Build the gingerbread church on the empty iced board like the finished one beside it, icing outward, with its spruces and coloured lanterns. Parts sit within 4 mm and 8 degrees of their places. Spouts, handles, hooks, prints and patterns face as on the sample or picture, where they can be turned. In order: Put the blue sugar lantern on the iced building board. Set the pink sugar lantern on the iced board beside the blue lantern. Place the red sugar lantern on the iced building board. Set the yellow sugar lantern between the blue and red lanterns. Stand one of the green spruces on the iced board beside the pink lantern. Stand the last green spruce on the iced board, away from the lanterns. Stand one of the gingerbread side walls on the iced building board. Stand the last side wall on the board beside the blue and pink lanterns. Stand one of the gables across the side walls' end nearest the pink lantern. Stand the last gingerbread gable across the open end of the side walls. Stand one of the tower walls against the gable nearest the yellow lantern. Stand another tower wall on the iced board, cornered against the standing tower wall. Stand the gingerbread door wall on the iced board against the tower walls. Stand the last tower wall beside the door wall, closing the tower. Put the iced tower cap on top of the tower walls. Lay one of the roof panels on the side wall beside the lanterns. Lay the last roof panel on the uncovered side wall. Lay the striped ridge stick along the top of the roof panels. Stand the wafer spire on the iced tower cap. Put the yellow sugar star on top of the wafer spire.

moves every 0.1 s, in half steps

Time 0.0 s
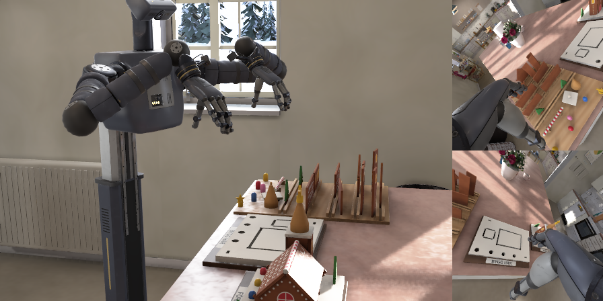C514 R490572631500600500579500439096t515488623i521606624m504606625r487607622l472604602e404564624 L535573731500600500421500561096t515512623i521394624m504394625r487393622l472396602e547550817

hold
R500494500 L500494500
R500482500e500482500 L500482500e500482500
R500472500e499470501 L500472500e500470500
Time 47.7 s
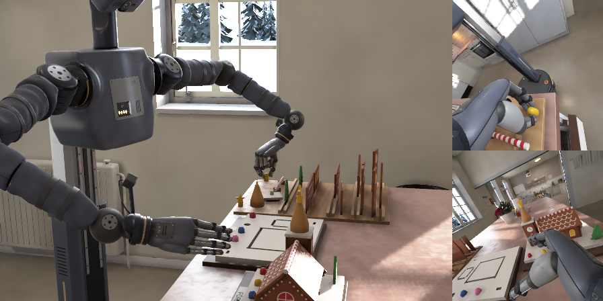C514 R488618551557544569582480446096t515488623i521606624m504606625r487607622l472604602e374563534 L534639758500600500596500529013t515471624i524443626m506443626r490460566l479461560e497548776

L500496500t502490498i499501499m500505498r500500497l501500497
L500482500t501490498i499503499
L499466499i499504499m499505498r500500497l501499497
L498460489i499505498r500500497l501500497
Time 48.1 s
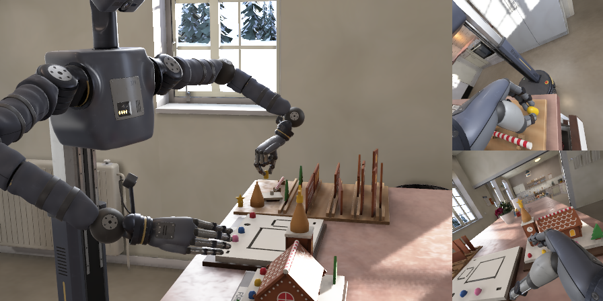C514 R488618551557544569582480446096t515488623i521606624m504606625r487607622l472604602e374563534 L534635758500600500596500528011t516468624i524442625m507443625r490460563l479461557e495546777

L494464473499498501500m499506497
L492466443t501491497r500500497l500500498
L489464413497496503500
L486466394497496503500m500505498r500499497l500500498
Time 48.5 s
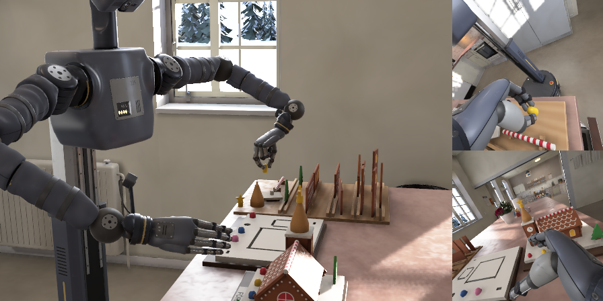C514 R488618551557544569582480446096t515488623i521606624m504606625r487607622l472604602e374563534 L533627746499600499595501530011t516469624i524442625m506444625r490460559l479460554e495544778

L483468386496496504500
L484470383496496504500t501489497r500499498l500499498
L484472383496496504500t501488497i499505499m500506498
L485474382496496504500t501489497r500499499e536526471
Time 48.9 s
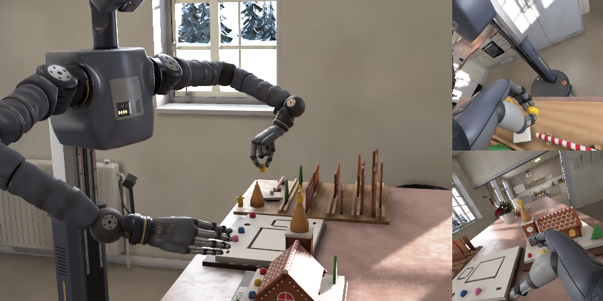C514 R488618551557544569582480446096t515488623i521606624m504606625r487607622l472604602e374563534 L529621724497600497595504532011t516469624i524442625m506443625r490459557l479460552e499549774

L487474380494496503500t500491498i499504499m500505498l500499499e539526465
L487472380i499505498m499506497r500499499e540532458
L485476382499498501500t500489497i499506498r500499499
L484480380499496499500i499505498
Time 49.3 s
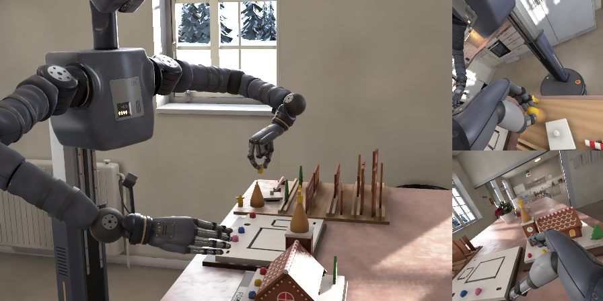C514 R488618551557544569582480446096t515488623i521606624m504606625r487607622l472604602e374563534 L526615694495600494594506534011t515469624i523443625m506444625r490458556l478459551e508556765

L482486379500496494500
L480498379503496489500t501491497i499504498m500505498r499499500
L475512380506496486500t501490497
L469526382508496485500t501489497m500506498e540530407
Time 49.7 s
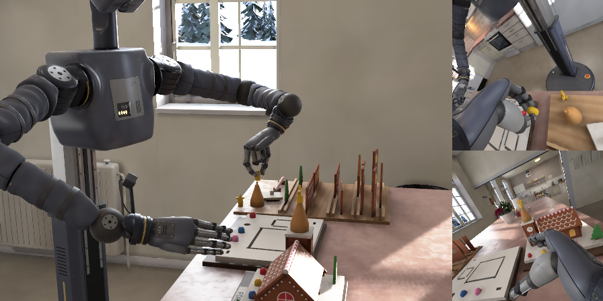C514 R488618551557544569582480446096t515488623i521606624m504606625r487607622l472604602e374563534 L522615668502600498593499537011t515469624i523442625m506444625r490457556l478459551e518565748

L466534385510496481500t501487496i499506498m500507497e536526400
L466540388511496479500e530528393
L466544391510496481500t501487496e520530388
L470544401508496482500e510526394
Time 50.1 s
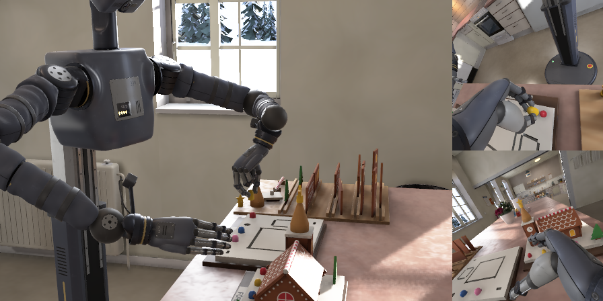C514 R488618551557544569582480446096t515488623i521606624m504606625r487607622l472604602e374563534 L515623643516598506591482539010t516468624i524442625m507444626r490457556l478459551e525571724

L475544418509498484500e503520408
L483538448505498488500
L493530474502498493500
L499518493
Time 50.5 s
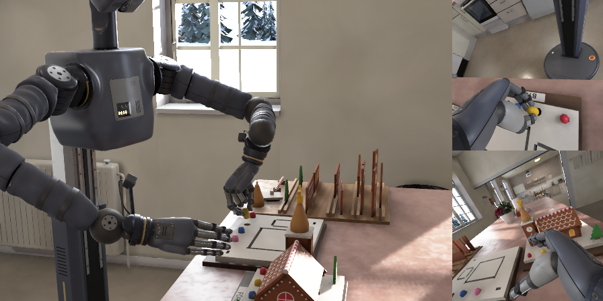C514 R488618551557544569582480446096t515488623i521606624m504606625r487607622l472604602e374563534 L512631630525596512588472539010t516468624i524442625m507444626r490457556l478459551e525575710

hold
hold
hold
L501506501500500494500
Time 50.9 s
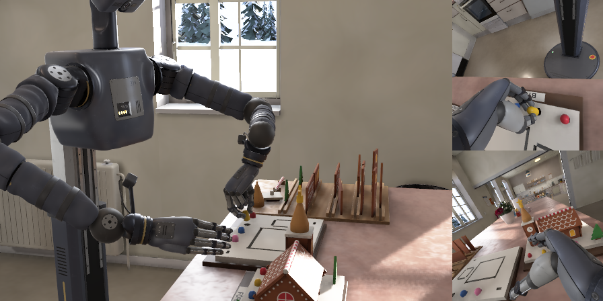C514 R488618551557544569582480446096t515488623i521606624m504606625r487607622l472604602e374563534 L511632630525596511588472539010t516468624i524442625m507444626r490457556l478459551e525575709

L503512503500502492500
L501512501
L500510500499500499500
L500506500
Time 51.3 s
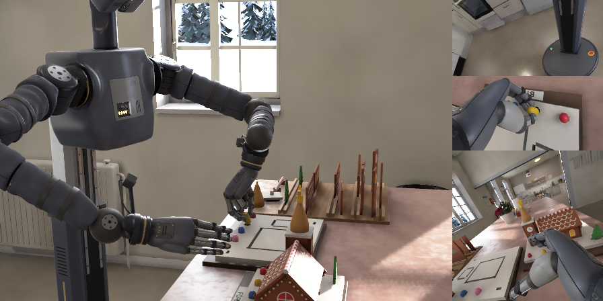C514 R488618551557544569582480446096t515488623i521606624m504606625r487607622l472604602e374563534 L512635630529595511587469539010t516468624i524442625m507444626r490457556l478459551e525576709

L499504501
L497502500500500503500
L496502498497500508500
L503500500491500516500
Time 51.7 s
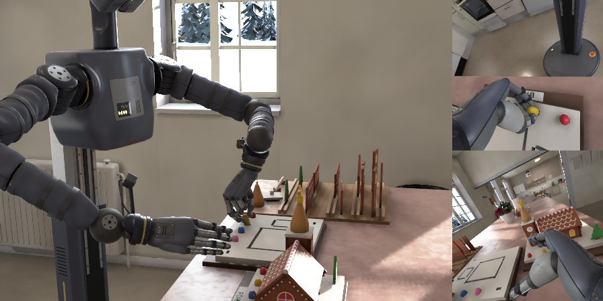C514 R488618551557544569582480446096t515488623i521606624m504606625r487607622l472604602e374563534 L511635630526596510588472539010t516468624i524442625m507444626r490457556l478459551e524576710

L510502505487500525500
L511504506487500528500
L511506506490500525500
L508506503492500521500
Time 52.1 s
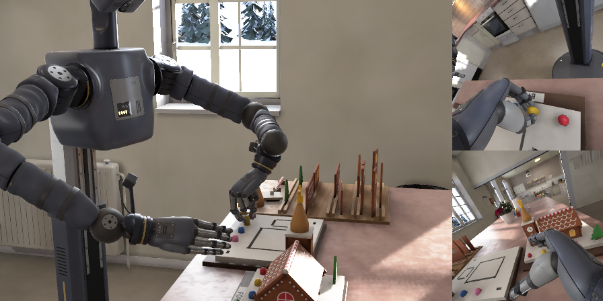C514 R488618551557544569582480446096t515488623i521606624m504606625r487607622l472604602e374563534 L513636631508600501591492541010t516468624i524442625m507444626r490457556l478459551e523579714

L506508500494500514500
L501510501
L501510501499500501500m499508496
hold
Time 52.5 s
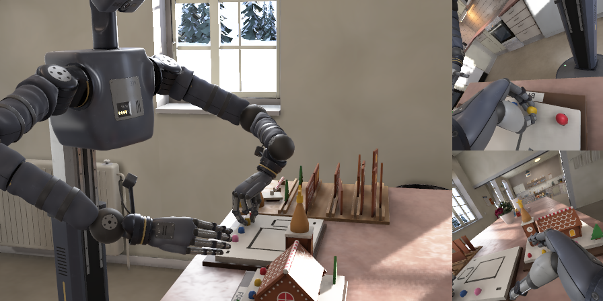C514 R488618551557544569582480446096t515488623i521606624m504606625r487607622l472604602e374563534 L513638631502600498591499541010t516468624i524442625m507444626r490457556l478459551e522581715

hold
hold
Lt501493498i500503499m500504498
L500498500t499500500i500501500m501500500
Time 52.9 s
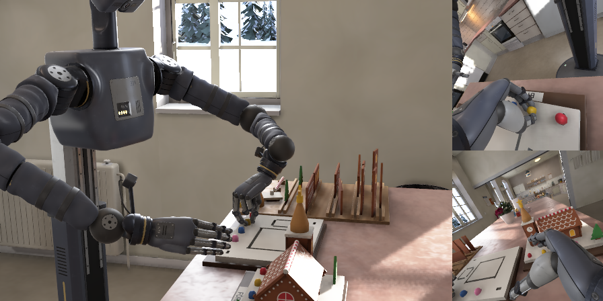C514 R488618551557544569582480446096t515488623i521606624m504606625r487607622l472604602e374563534 L513638631501600498591499541011t516469624i524442625m507444625r490457556l478459551e522581715

Lt500502500i500498500m500498500
Lt500503500i500497500m500497500
Lt500503500i500496500m499496500
Lt500505500i500494500m500491500r500501502l500501501
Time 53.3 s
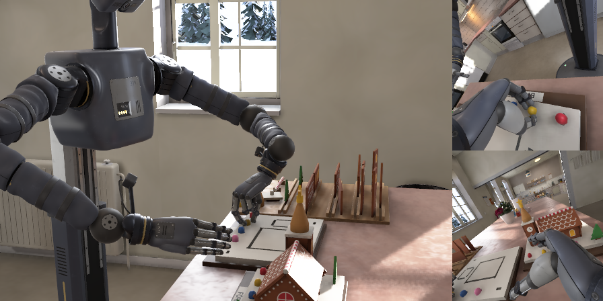C514 R488618551557544569582480446096t515488623i521606624m504606625r487607622l472604602e374563534 L513638631501600498591499541016t516472624i524440625m507441625r490457556l478459551e522581715

Lt500502500i500494500r500500504l501502505
Lr500501504l500501504
L499490501t500504500i500492500m500493500r501503504l501502504
L499472501r500502504l501501505
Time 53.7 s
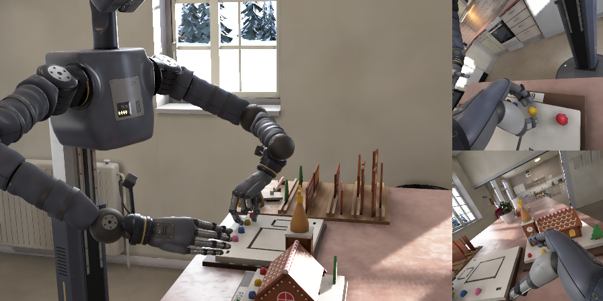C514 R488618551557544569582480446096t515488623i521606624m504606625r487607622l472604602e374563534 L513637631501600498591499541027t515474624i524433625m507432626r490458560l478460555e522581715

L500460500500496500500r500501504
L501460501501488501500r500499503
L509458510501472501500r500500502
L520448525500454500500r500500502e504470561
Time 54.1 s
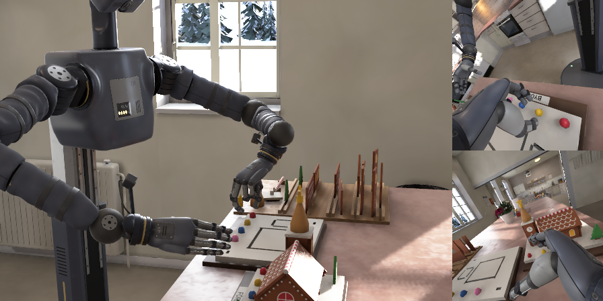C514 R488618551557544569582480446096t515488623i521606624m504606625r487607622l472604602e374563534 L515627633501600499584499555035t515478624i524428625m507428626r490459565l479461559e523578719

L532442541500438500500
L542440553500428500500
L550444562501424501500
L552452566501422501500
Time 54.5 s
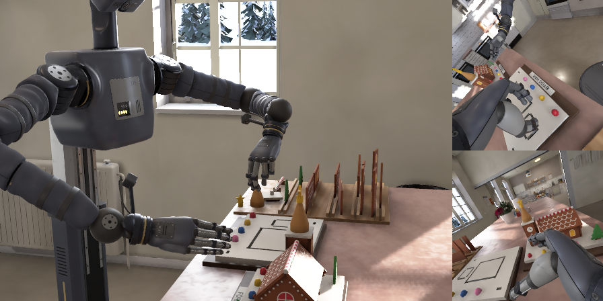C514 R488618551557544569582480446096t515488623i521606624m504606625r487607622l472604602e374563534 L523616643502600500550499587035t515478624i524428625m507428626r490459566l479461559e521569739

L552464566501422501500
L552474566500422500500
L550486568500422500500
L546496569500422500500
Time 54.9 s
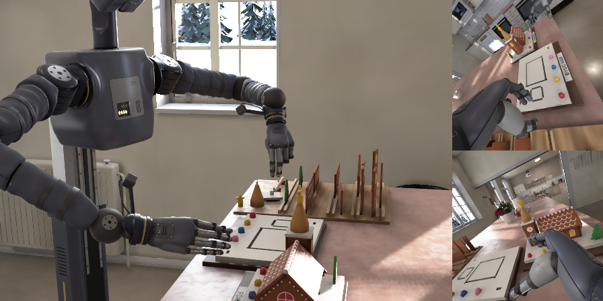C514 R488618551557544569582480446096t515488623i521606624m504606625r487607622l472604602e374563534 L536610660501600501485499599035t515478624i524428625m507428626r490459566l479461559e513561758

L540504572500422503500
L536508573499422501500
L530510572500422500500
L527512572500422500500
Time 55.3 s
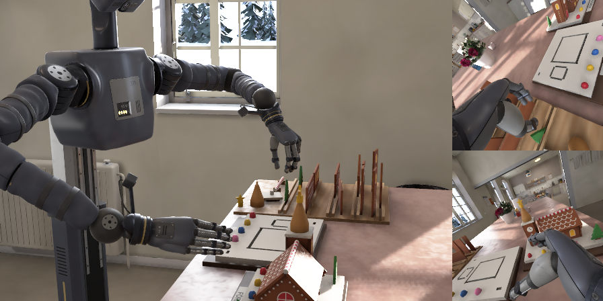C514 R488618551557544569582480446096t515488623i521606624m504606625r487607622l472604602e374563534 L543612676500600501433499574035t515478624i524428625m507428626r490459566l479461559e504554769

L523518568500426500500
L517524558500432500500
L512530540500444500500
L507532520500462500500
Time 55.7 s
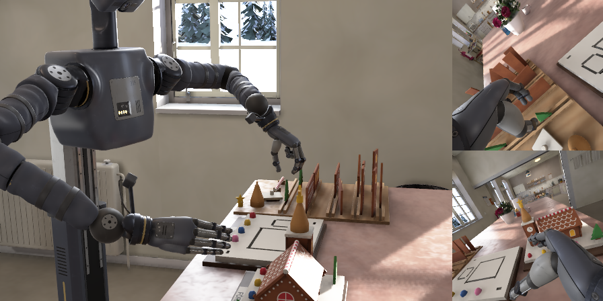C514 R488618551557544569582480446096t515488623i521606624m504606625r487607622l472604602e374563534 L546617687500600500407500536035t515478624i524428625m507428626r490459566l479461559e501552773

L502526509500480500500
hold
L500502500
hold
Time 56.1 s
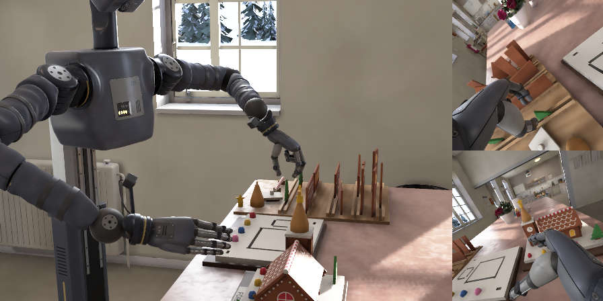C514 R488618551557544569582480446096t515488623i521606624m504606625r487607622l472604602e374563534 L546620687500600500405500531035t515478624i524428625m507428626r490459566l479461559e501553772

L500500500
L500506500t500496500i500504500m500506499
L499518501m500506499
L499530501500498500500t500496500m500505500
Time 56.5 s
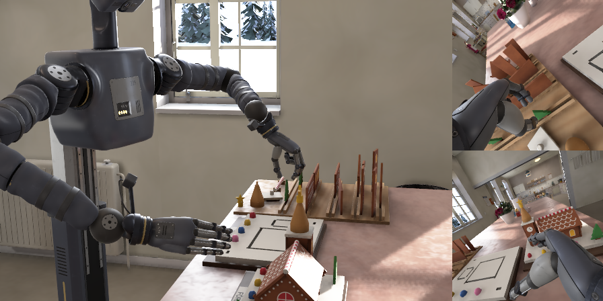C514 R488618551557544569582480446096t515488623i521606624m504606625r487607622l472604602e374563534 L546621687500600500405500531029t515476624i524431625m507432625r490459566l479461559e502554772

L499538501t500497500i500504500m500504500
L499540499t500497500m500504500
L500540500t500497500i500504500m500505500e506512492
L500536500t499496500i500504500m500504500e506510492
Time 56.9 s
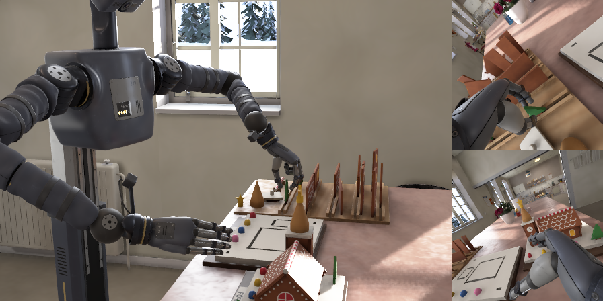C514 R488618551557544569582480446096t515488623i521606624m504606625r487607622l472604602e374563534 L546631688500600500405500530020t516472624i524435625m507438625r490459566l479461559e503557770

L500530500i500504500m500504500e505510493
L499522501t500496500i500504500m500505500
L500508500t500496500i500504500
Lt500496500i500504500m500505500
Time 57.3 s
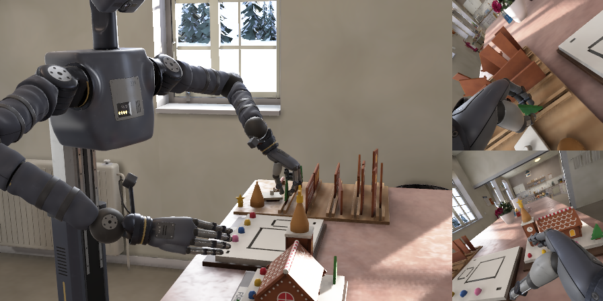C514 R488618551557544569582480446096t515488623i521606624m504606625r487607622l472604602e374563534 L546635688500600500405500530011t515467624i524440625m507443625r490459566l479461559e503559769

Lt500496500i500504500m500505500
Lt500496500i500504500m500505500
Lt500496500i500504500m500505500
Lt500501500i500504500m499500500
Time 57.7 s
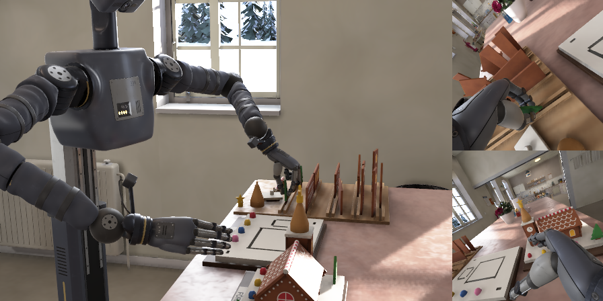C514 R488618551557544569582480446096t515488623i521606624m504606625r487607622l472604602e374563534 L546635688500600500405500530004t515465625i524444625m507447626r490459566l479461559e503559769

Li500505500m500500499
L500492500t500497499i499500500m500502499
L500476500t501489497i499502499m500506498r500500499
L499464496t502482495i498504498m499508497r500500497l500500498
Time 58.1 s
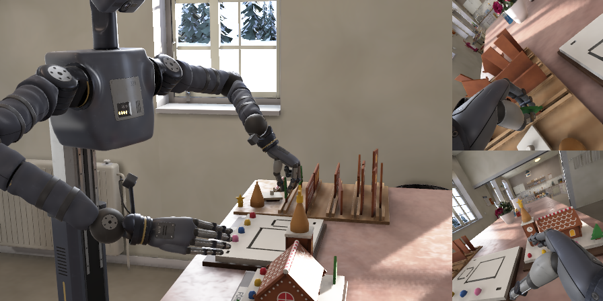C514 R488618551557544569582480446096t515488623i521606624m504606625r487607622l472604602e374563534 L546631687500600500405500530003t515464624i524445626m507447626r490459566l479461559e503558770

L496462490498500504500t502481494i498508497m499509496l501500497
L490464471496500514500m499509495r500500497
L483464445492502524500i498509496m499510495r500500497l501499497
L476464422489502529500t501484494
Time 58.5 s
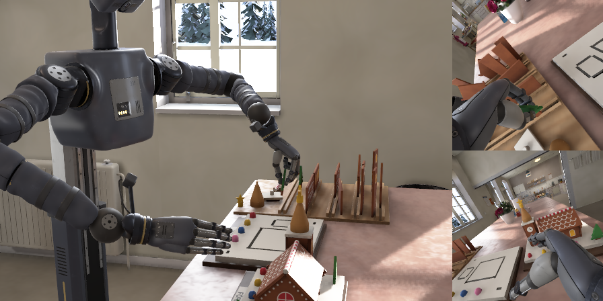C514 R488618551557544569582480446096t515488623i521606624m504606625r487607622l472604602e374563534 L543623679487599495406489531001t515463624i523445625m506447626r490459562l479461556e505558768

L470464406490500533500r500500497l500500498
L467468398491500532500i499508497r500500497l500500498
L466474393492500526500e548534419
L462482392492500521500r500499497l500499498
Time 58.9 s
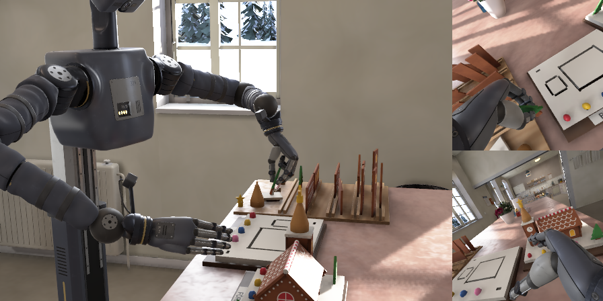C514 R488618551557544569582480446096t515488623i521606624m504606625r487607622l472604602e374563534 L535617656466593489410471533001t515463624i524445625m506448626r490460559l479461553e515566752

L462490392495502515500
L461498390497502508500
L458504390497500505500r500499499l500499499
L456510391e518528395
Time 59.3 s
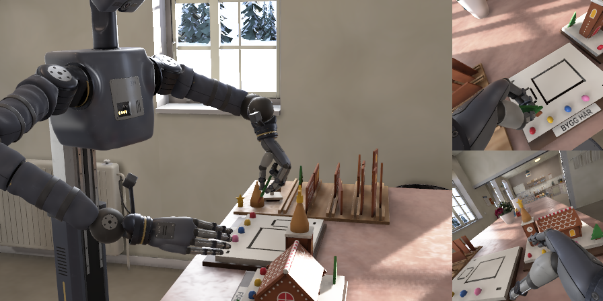C514 R488618551557544569582480446096t515488623i521606624m504606625r487607622l472604602e374563534 L526616632459590487413466534001t515463624i524445625m506448626r490458557l478459552e522574730

L458514393e512522390
L458514393t500484494r499499499l500499499e503522390
L455516393499500501500e493520391
L455520393e486518392
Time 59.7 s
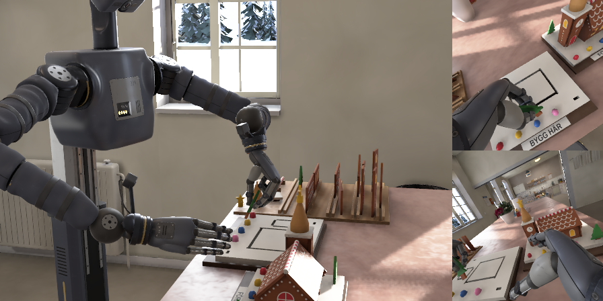C514 R488618551557544569582480446096t515488623i521606624m504606625r487607622l472604602e374563534 L516620608458590487413465534001t515463624i524445625m506448626r490457556l478458551e523579706

L456522394e479514393
L457524401
L461522414
L469522436
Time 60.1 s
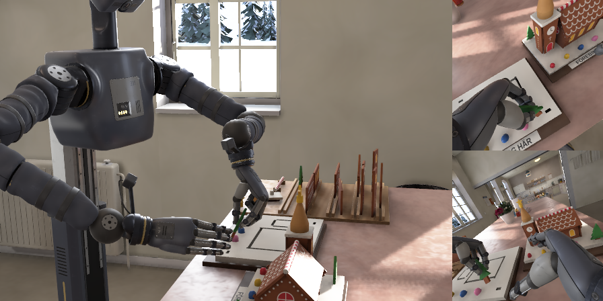C514 R488618551557544569582480446096t515488623i521606624m504606625r487607622l472604602e374563534 L507625587458590487413465535001t515463624i524445625m506448626r490457556l478458551e518582684

L479522462
L491516484
L497508497m499511494
L500502500
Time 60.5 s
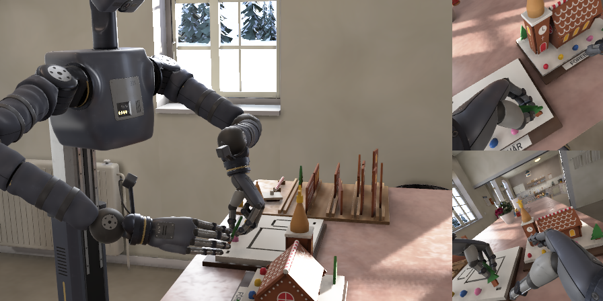C514 R488618551557544569582480446096t515488623i521606624m504606625r487607622l472604602e374563534 L505628584459590486413465534001t515463624i524445625m506448626r490457556l478458551e515583679

hold
hold
L499502499500506500500
L499506496503512500500
L499508496504514502500
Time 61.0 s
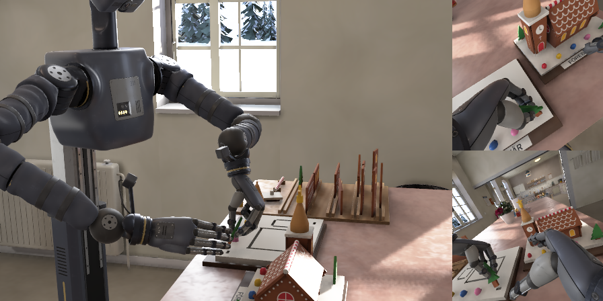C514 R488618551557544569582480446096t515488623i521606624m504606625r487607622l472604602e374563534 L505629583458590489414465538001t515463624i524446625m506448626r490457556l478458551e515583679

L497506494504514502500
L497506497
L500508500500504500500
L504508502
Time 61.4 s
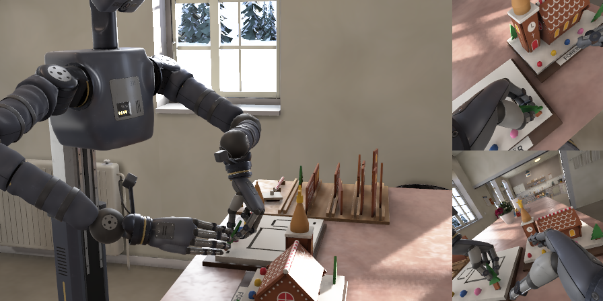C514 R488618551557544569582480446096t515488623i521606624m504606625r487607622l472604602e374563534 L505630582457590494417464543001t515463624i524446625m506448626r490457556l478458551e514583677

L506504500
L506502500499498499500
L503502500497498494500
L498500504496496487500
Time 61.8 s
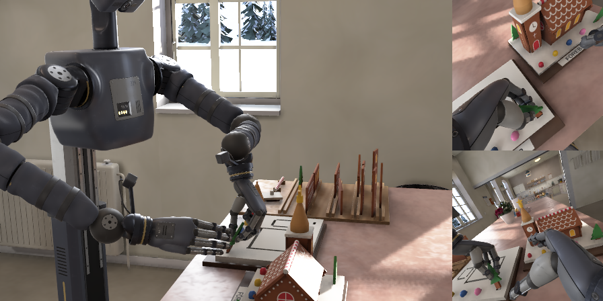C514 R488618551557544569582480446096t515488623i521606624m504606625r487607622l472604602e374563534 L506631582459591492417465543001t515463624i524446625m506448626r490457556l478458551e514583678

L493496507495494480500e505498509
L488498511494494476500e504498507
L487498512493492474500
L485498508496492471500
